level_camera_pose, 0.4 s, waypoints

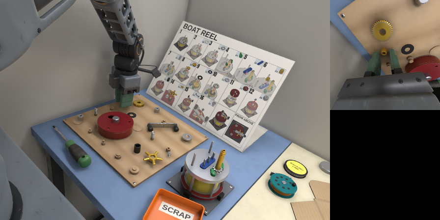R -69 430 724, 0 100 0, 56 0 -83, 24. Base. Camera 455, 8 52 85, 99 -15 0
R483607431500600500556500417024 B500500500

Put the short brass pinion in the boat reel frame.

R483608431500600500556500417008
